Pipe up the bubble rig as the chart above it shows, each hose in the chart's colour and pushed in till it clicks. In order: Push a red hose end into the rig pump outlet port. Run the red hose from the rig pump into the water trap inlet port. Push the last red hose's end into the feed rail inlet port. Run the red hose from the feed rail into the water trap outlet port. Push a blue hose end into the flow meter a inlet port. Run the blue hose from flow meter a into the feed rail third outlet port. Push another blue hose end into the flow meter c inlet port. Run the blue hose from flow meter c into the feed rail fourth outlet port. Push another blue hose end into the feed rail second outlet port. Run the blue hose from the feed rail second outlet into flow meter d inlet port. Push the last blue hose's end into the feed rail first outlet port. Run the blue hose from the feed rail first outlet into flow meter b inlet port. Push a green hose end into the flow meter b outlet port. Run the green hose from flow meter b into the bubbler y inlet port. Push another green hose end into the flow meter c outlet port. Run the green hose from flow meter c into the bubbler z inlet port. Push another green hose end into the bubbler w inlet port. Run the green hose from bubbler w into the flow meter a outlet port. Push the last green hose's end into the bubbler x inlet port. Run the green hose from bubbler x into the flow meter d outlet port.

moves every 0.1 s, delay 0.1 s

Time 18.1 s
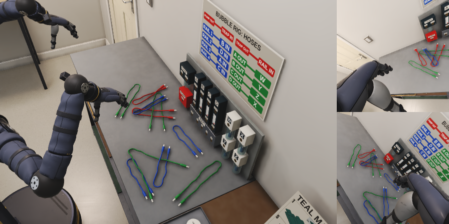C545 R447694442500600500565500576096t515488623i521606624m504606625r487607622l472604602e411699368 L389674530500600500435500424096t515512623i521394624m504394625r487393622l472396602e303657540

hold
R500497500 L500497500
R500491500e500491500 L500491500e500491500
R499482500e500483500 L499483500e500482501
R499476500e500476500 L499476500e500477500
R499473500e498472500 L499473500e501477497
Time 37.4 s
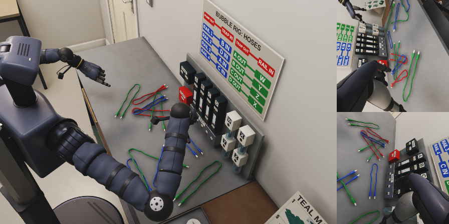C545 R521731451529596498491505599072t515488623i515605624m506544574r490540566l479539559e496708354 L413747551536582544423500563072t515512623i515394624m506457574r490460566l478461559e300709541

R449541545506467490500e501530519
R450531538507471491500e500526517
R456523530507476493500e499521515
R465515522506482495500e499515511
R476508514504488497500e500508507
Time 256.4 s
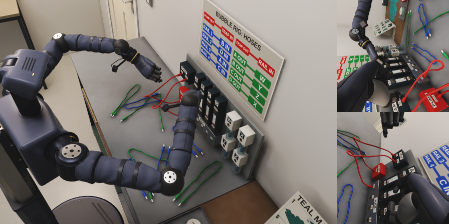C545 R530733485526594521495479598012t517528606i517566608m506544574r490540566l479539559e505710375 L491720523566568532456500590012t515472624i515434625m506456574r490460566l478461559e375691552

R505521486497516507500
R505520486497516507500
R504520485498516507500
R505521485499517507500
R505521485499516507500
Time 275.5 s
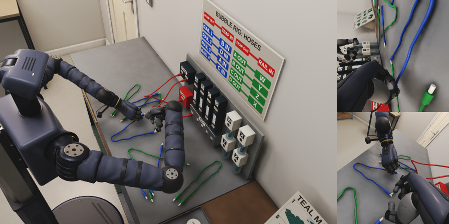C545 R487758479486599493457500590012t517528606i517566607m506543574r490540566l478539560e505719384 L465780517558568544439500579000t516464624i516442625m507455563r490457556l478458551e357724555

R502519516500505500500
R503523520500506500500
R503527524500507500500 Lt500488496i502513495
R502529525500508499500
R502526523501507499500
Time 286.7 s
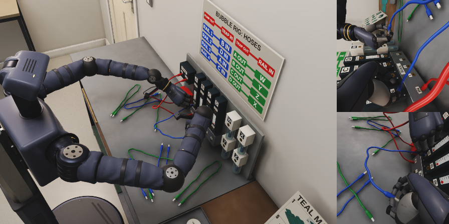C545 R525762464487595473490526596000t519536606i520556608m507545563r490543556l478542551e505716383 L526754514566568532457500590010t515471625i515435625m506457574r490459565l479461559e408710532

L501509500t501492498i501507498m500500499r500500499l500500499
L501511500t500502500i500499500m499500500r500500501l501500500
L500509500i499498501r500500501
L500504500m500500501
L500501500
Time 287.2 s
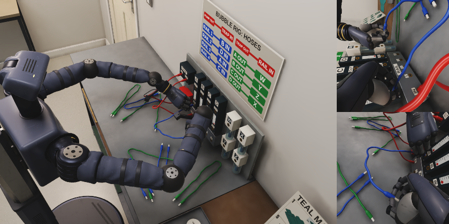C545 R526762464487595473490526596000t519536606i520556608m507545563r490543556l478542551e505716383 L527758514566568532457500590006t515468624i516438625m506457574r490460566l479461559e409713531

hold
hold
Lt500496500i501506500
hold
L500500499t500496500i501506500
Lt500496500i501506500
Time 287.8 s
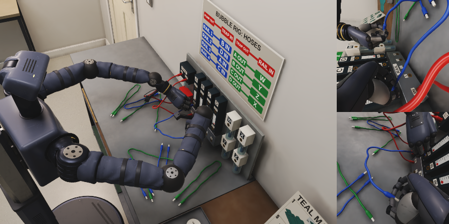C545 R525762464487595473490526596000t519536606i520556608m507545563r490543556l478542551e505716383 L527759514566568532457500590001t515466624i516442626m506457574r490460566l479461559e409713531

Li501506500
Lt500496500i500503499
Lt500496499i501507498m500500499r500500499
Lt501490497i502512496m500500497r500500497l500500498
Lt501487496i502513495
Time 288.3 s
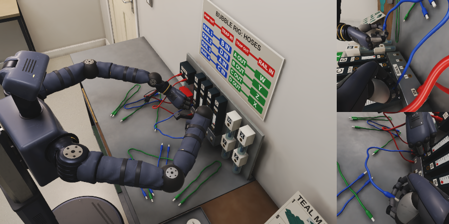C545 R525762464487595473490526596000t519536606i520556608m507545563r490543556l478542551e505716383 L527759513566568532457500590000t516465625i517447626m506457573r490460565l479461559e409713531

Lm500500497r500500497l501500497
L501500502t502476491i504522490m500500497r500500497
L502500503t504463482i507535480m500500497r500500497l500500498
L503499504t505458477i509540474m500500497r500500497l500500498
L504499504i509541473m500500497r500500497l500500498
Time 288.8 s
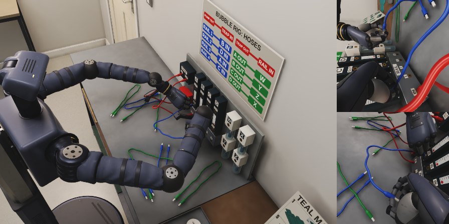C545 R525762464487595473490526596000t519536606i520556608m507545563r490543556l478542551e505716383 L527759514566569532457500590000t516463624i517448626m506456569r490460561l479461555e409713530

L505499504m500500497r500499497l500499498
L506500504m500500497l500499498
Lr500499498l500499498
Lm500499498r500499498
L505499505
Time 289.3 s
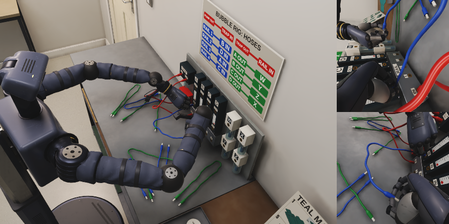C545 R525762464487595473490526596000t519536606i520556608m507545563r490543556l478542551e505716383 L527759514565569531457500590000t516462624i517448626m506456564r490459557l478459552e410714530

Lm500499499r500499499l500499499
hold
hold
hold
L507498505
Rt502514493i503484489 L508498506
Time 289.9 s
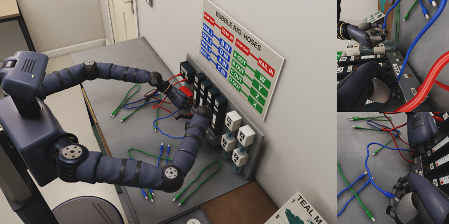C545 R525762464487595473490526596000t519536606i520556608m507545563r490543556l478542551e505716383 L527759514565569531457500590000t516462624i517448626m506455563r490458556l478458551e410714530

L509498507
L510499509
R502502501 L511500510
L512499510
L510499510
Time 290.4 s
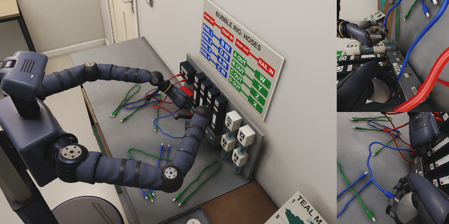C545 R525762464487595473490526596000t519536606i519556608m507545563r490543556l478542551e505716383 L528759515565569531457500590000t516462624i517448626m506455563r490458556l478458551e411715528

L509498510
hold
hold
L504498505t504462479i507540474r499499500
L500498501t502473487i504527485m500501503r500500502l500501501
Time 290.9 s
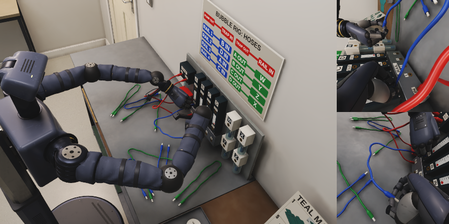C545 R525762464487595473490526596000t519536606i519556608m507545563r490543556l478542551e505716383 L528759515565569531457500590000t517461624i517448626m506455563r490458556l478458551e412716527

L499498500t499495497i500504496m500502507r500501504l501502505
L498498499t499509501i498487500m500500507r500502508l500501505
L498498498t499512501i498487499m500500506r500501505l500501504
L498496498t499512501i498488499m500500502
L494492497t500505500i499495500m500500502r500500502l501500502e496488506
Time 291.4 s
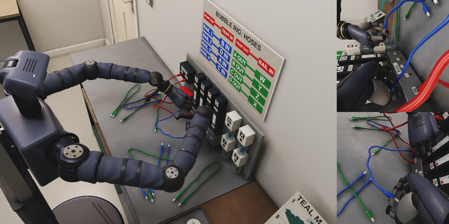C545 R525762464487595473490526596000t519536606i519556608m507545563r490543556l478542551e505716383 L528758514566568532456500590009t515470624i516436625m506456572r490459563l478460556e410714530

L489485495t500501500i500500501m500500502
L481478491t500499500r500500502l501500502
L473475488i500502500
Rt500514493 L465475484t500499500m500500501
L460479481l500500501e475456515
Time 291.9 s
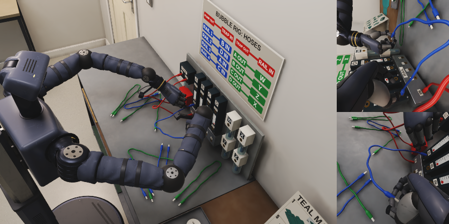C545 R525762464487595473490526596000t519536606i519556608m507545563r490543556l478542551e505716383 L516747509566568532456500590012t515472624i515434625m506457574r490459566l479461559e401699538

L461487481e477459510
L467493484e482467505
L477498489e488481503
L485500493e492489502
L492501496
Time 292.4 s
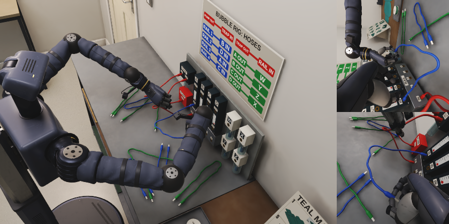C545 R525762464487595473490526596000t519536606i519556608m507545563r490543556l478542551e505716383 L502743502566568532457500590011t515472624i515435625m507457574r490459566l479461560e393684541

hold
hold
hold
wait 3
R499500502 B500500499
R499500504 L501500498 B500500496
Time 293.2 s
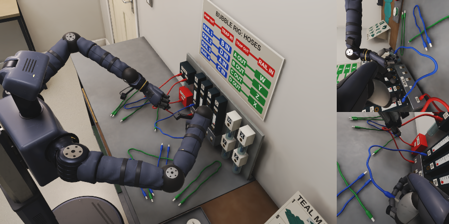C545 R525762464487595473490526596000t519536606i519556608m507545563r490543556l478542551e505716383 L500743501566568532457500590011t515472624i515435625m507457574r490459566l479461560e392683541

R499500505500499500500 L502500496500501500500 B500500492
R499499505 L504500493500502500500 B500500487
R498499507500498500500 L505499492500502500500 B500500484
R497500510 L505499491500502500500 B500500481
R496500513501497500500 L503500493 B500500480
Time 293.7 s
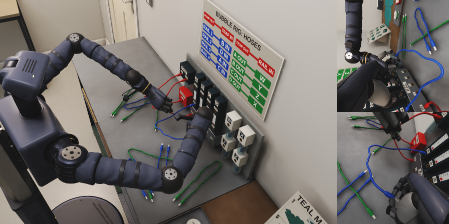C545 R526762462486595473492526596000t519536606i519556608m507545563r490543556l478542551e504716381 L504743494567568528462500592011t515472624i515435625m507457574r490459566l479461560e398684539

R495500516501497500500 L502500496500501500500 B500500479
R495500519500496500500 L501500498 B500500479
R494500520500496500500 B500500480
R494500519500496500500 L499500501 B500500483
R495499518500497500500 L498500503 B500500486
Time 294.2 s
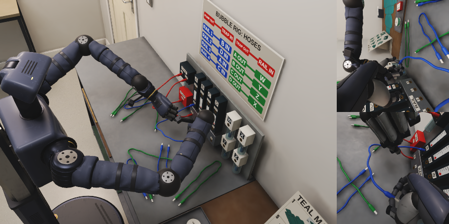C545 R527763459486595473493526596000t519536606i519556608m507545563r490543556l478542551e502717379 L511743482570568522470500595011t515472624i515435625m507457574r490459566l479461560e408684536

R495499517500497500500 L497499505500499500500 B500500489
R495500515500497499500 L497499507500498500500 B500500493
R497500512500498499500 L497500508
R497500510500498500500 L496500508500498500500
R498500507 L497500507
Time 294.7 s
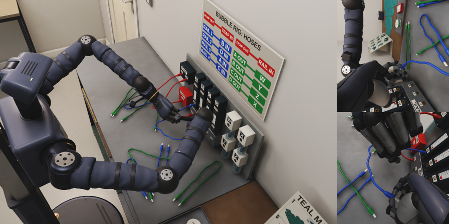C545 R526762462487595473492526596000t519536606i519556608m507545563r490543556l478542551e501717382 L512743480570568521472500596011t515472624i515435625m507457574r490459566l479461560e411684536

R498500505500499500500 L498500505
L499500502
hold
hold
R498501501501498500500 L495501497
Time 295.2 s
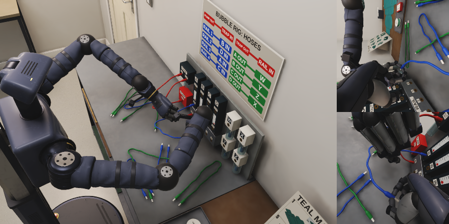C545 R525763465487595473490526596000t519536606i519556608m507545563r490543556l478542551e501717385 L511743482570568522471500596011t515472624i515435625m507457574r490459566l479461560e409684537

R497503502503496500500 L490502493500499500500
R495505504504494501500 L483502488500498500500
R494507505506493501500 L477504484500498500500
R492508507508491501500 L473508480500497500500
R491510507508489502500 L473512478500495500500
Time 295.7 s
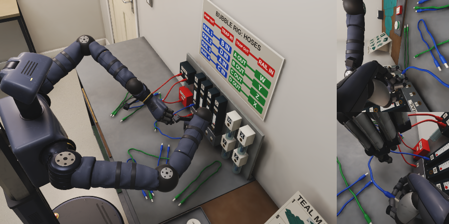C545 R524765466488597478482520596000t519536606i519556608m507545563r490543556l478542551e500719385 L504744477569568523469500595011t515472624i515435625m507457574r490459566l479461560e407687540

R490510508508488503500 L485520480500494500500
R491511508509488503500 L501527486500493500500
R493510507508489503500 L513527493500494500500
R495508505506492502500 L517521499e511517491
R496505503504495501500 L514513502500498499500e507508494
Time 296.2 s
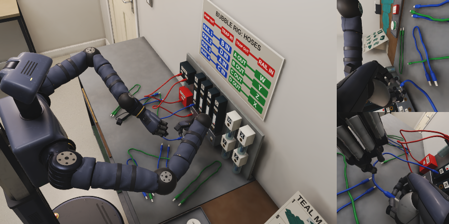C545 R519770471487599490462504592000t519536606i519556608m507545563r490543556l478542551e499726386 L499755469566569530458500591011t515472624i515435625m507457574r490459566l479461560e412704539

R496502502502496501500 L509508502
R498501501 L504504501
R499500501t500513493i504484488
hold
hold
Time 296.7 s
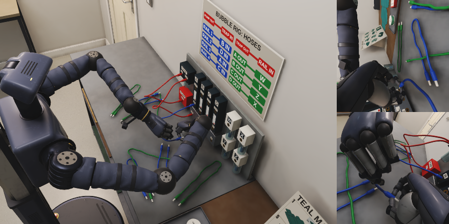C545 R517772472486599493457500590000t519536606i519556608m507545563r490543556l478542551e499727387 L504759470566568532457500590011t515472624i515435625m507457574r490459566l479461560e414706537

R500500500501500500500 L503502499
L507506498501501500500
R500500499 L513510497501502499500
L517513496
L515515499500501499500
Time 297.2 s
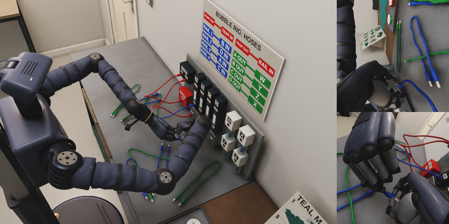C545 R517772472486599494457500590000t519536606i519556608m507545563r490543556l478542551e499727387 L508763469567567531458500591011t515472624i515435625m507457574r490459566l479461560e416707535

L511514501
L506510502
L503506501
L501503500
hold
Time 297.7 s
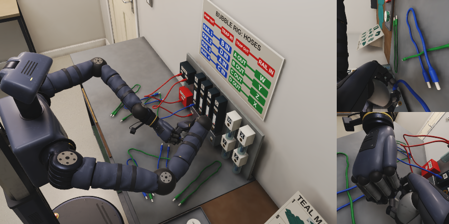C545 R517772472486599494457500590000t519536606i519556608m507545563r490543556l478542551e499727387 L513768469568567531459500591011t515472624i515435625m507457574r490459566l479461560e418712532

hold
Lt500496500i500504500
L500499500i500505500
Lt500496500i500505500
Lt500496500i501505500
Lt500496500i501506500
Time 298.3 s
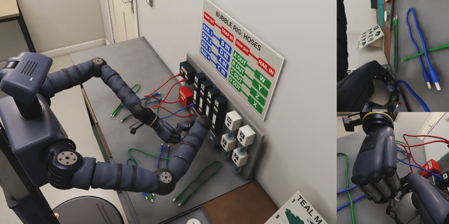C545 R517772472486599494457499590000t519536606i519556608m507545563r490543556l478542551e499727387 L513768469568567531459500591005t515468624i515439626m507457574r490459566l479461560e418712532

Lt499496500i500502500
Lt500496500i500500499
Lt500497499i501506498
Lt500494498i502511497m500500498r500500498l500500498
Lt500491497i502515496m500500497r500500497
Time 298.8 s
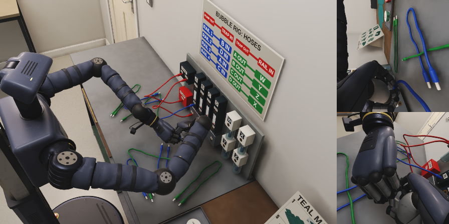C545 R517772472486599494457499590000t519536606i519556608m507545563r490543556l478542551e499727387 L513768469568567531459500591001t516465625i516441626m507456574r490459566l479461560e418712532

Li502513496m500500497r500500497l501500497
Lt500493497i501509497m500500497r500500497
Lt500492497i501509497m500500497r500500497l501499498
Lt500495498i501506498m500500497r500500497l500500498
Lt500494499i501507498m500500497l500500498
Lt500493498i501509497m500500497r500499498l500500498
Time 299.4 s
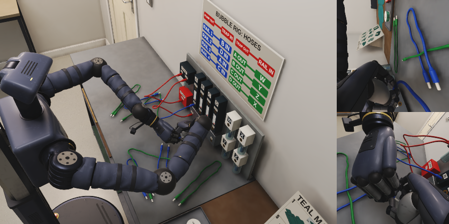C545 R517772472486599494457500590000t519536606i519556608m507545563r490543556l478542551e499727387 L513768469568567530459500591001t515465624i516442626m507456568r490460560l479460554e418712532

Lt500494498i501508497m500500497l500499498
Lt501493498i502509497m500499498
Lt501492498i502510497m500499498r499499498l500499499
Lt501488496i502514495
Lt502480493i504522491
Lt502480492r500499499l500500499
Lt502478491i505524489m500500499
Rt499513494 Lt503475489i506527487
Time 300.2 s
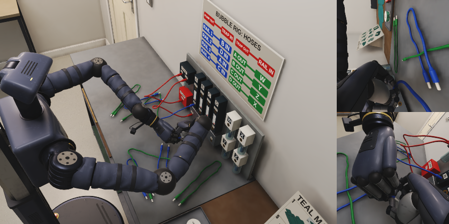C545 R517772472486599494457500590000t519536606i519556608m507545563r490543556l478542551e499727387 L513768469568567530459500591000t516464624i516443626m507455564r490458557l478459552e418712532

Lt503474488i506528486
hold
Rt500510495i503487491 Lt503475489l500499499
Rt500504498i501495497 Lm500500499
Rt500499500i500501500
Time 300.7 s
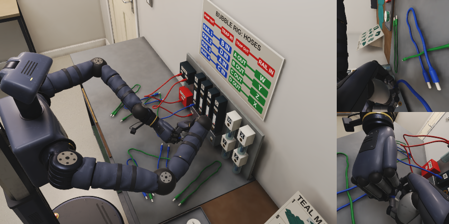C545 R517772472486599494457500590000t518536607i519556608m507545563r490543556l478542551e499727387 L513768469568567530459500591000t516463624i516443626m507455563r490457556l478458551e418712532

Rt500498500i500502500
Rt500497500i500503500 Lt502482493i504521491r500500499
Rt500496500i500503500 Lt501490496i503514495
Rt500494500i499508500m500499505r500498504l501498503
Rt500496500i499508499m500500506r500499504l500499503 Lt501488496i502513495
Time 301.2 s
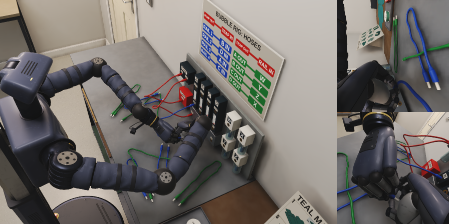C545 R518772472486599494457500590005t518532607i518560608m507545563r490543556l478542551e499727387 L513768469568567531459500591000t515464624i516443626m507455563r490457556l478458550e418712532

Ri499508499m500500506r500498506l500499504
Rm500500506r500500504l500499502
Ri500499501r500500503l500500502
Ri500497501m500500503r500500502l500500502 Lt504486496i502511496
R500499501t499500500r500500502
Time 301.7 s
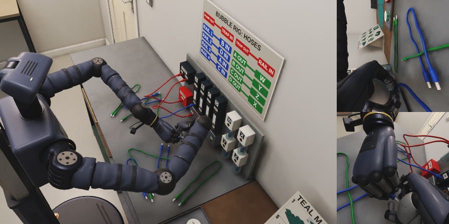C545 R517772472486599494457500590013t518528607i517569607m507544573r490541563l478540556e499727387 L513768469568567531459500591001t514466624i516444625m507455562r490457556l478458550e418712532

R502493501r500500502l501500502
R504486501
R507477499500500499500r500499501
R510473494501500498500r500499501l500499501
R515478477502500495500
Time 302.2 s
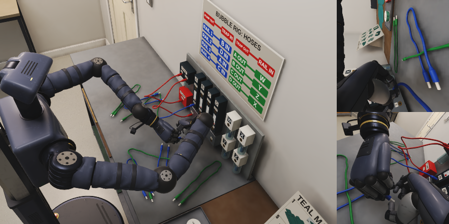C545 R519766472486599494457500590012t517528607i517566608m507544574r490541565l478540558e499725388 L513768469568567531459500591001t515465624i516444625m507455562r490457556l478458550e418712532

R518487461504500492500e501491461 L501500500
R521492453506499490500 L505503501
R522492455507498489500l501500500 L510507504
R521492467510496489500 L518512508500499500500
R520492480512494490500 L525515512499498501500
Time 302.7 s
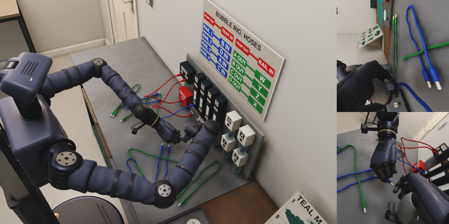C545 R530758454501600503455498589012t517528607i517566608m507544574r490540566l478539559e499721369 L515770470568567531459500591001t515465624i516444625m507455562r490457556l478458550e419712531

R518494491513493492500 L532518516t504485495i502513496
R517494497514493493500 L537517518500499501500t504486495i501511496
R516495499515493494500 L534512516t504485495i502513495
R517494499516493494500 L528506513t504483494i503516494
R517495500516493495500 L520504509t503485495i503514495
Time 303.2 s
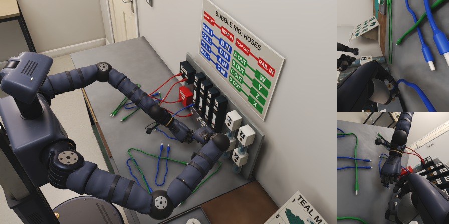C545 R540755450514595529444484581012t517528607i517566608m507544574r490540566l479539559e496724362 L531778478566568532457500590000t516464624i516443626m507455562r490457556l478458550e427710520

R516495501516493496500 L514500507t502487496i501512496
R514495502514495496500 L508498505i501512495
R512496501511496497500 L503498503500499500500
R508497501508497498500
R506498501505498499500
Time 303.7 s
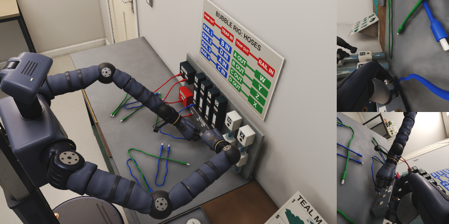C545 R549752451516582554434468568012t517528607i517566608m507544574r490540566l479539559e496728366 L538778481566568532457500590000t516465624i516443625m507455562r490457556l478458550e433702508

hold
hold
hold
hold
L502500501
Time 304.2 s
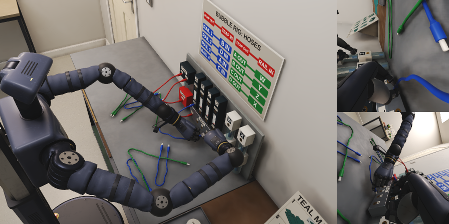C545 R550751451516580558432466565012t517528607i517566608m507544574r490540566l479539559e497729368 L538779482566568532457500590000t516465624i516443625m507455562r490457556l478458550e433702509

L505499501
L507498502e506495484
L507499502e504499487
L505500502e503503493
L504500502e501503496
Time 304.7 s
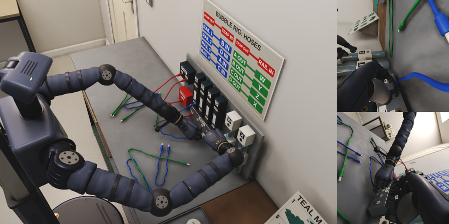C545 R550751451516580558432466565012t517528607i517566608m507544574r490540566l479539559e497728368 L541779482566568532457500590000t516465624i516443625m507455562r490457556l478458550e435700502

L503499503e501503499
L502500501e501503498
Re500498498 L502499501e500502499
L502500501e500502499
hold
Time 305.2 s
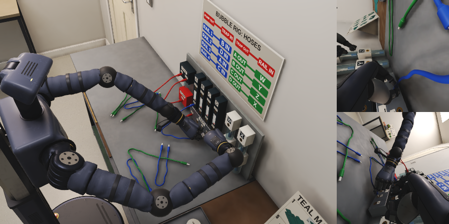C545 R550751451516580558433466566012t517528607i517566608m507544574r490540566l479539559e497728367 L542778483566568532457500590000t516465624i516443625m507455562r490457556l478458550e436702501

hold
hold
hold
L501499500t501485495i502514495
L502499500t501484494i503515495
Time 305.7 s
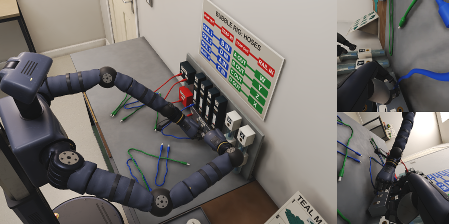C545 R550751451516580558432466565012t517528607i517566608m507544574r490540566l479539559e497728367 L542778483566568532457500590000t517465624i516443625m507455562r490457556l478458550e436702501

L503499501t501482493i503517493
L503500502t502479492i504520492
L504500503t502476490i504524489
L504501504t501473488i501527486
L504501502t502470486i499530484
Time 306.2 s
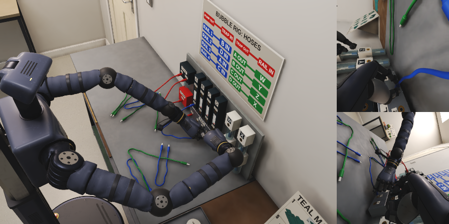C545 R550751451516580558432466565012t517528607i517566608m507544574r490540566l479539559e497728367 L543778484566568532456500590000t518464624i524444626m507455562r490457556l478458550e436702500

L506500504t504468484i504533482
Li506532482
hold
hold
hold
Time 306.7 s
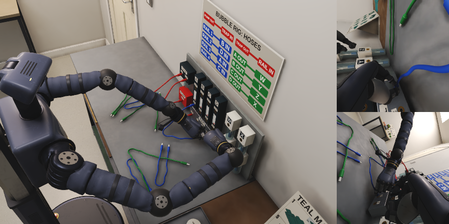C545 R550751451516580558432466565012t517528607i517566608m507544574r490540566l479539559e497728367 L544778484566568532457500590000t516463624i516444626m507455562r490457556l478458550e436704500

hold
hold
L501500502t504471486i506529485
L500500500t501486495i502514495
L499500500t500501500i501500500e499502507
Lt500502500i500499500
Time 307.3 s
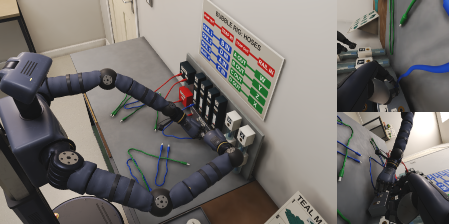C545 R550751451516580558432466565012t517528607i517566608m507544574r490540566l479539559e497728367 L544778484566568532457500590000t516463624i516443626m507455562r490457556l478458550e436704500

Lt501502500i500498500
L499500499t500503500i499497500
L497497498t500506500i499493499m500500502r500501502l500501501
L495493498t499506500m500501507r500502506l501502505
L493491498t499503501i499496500m500501505r500501504l501501504
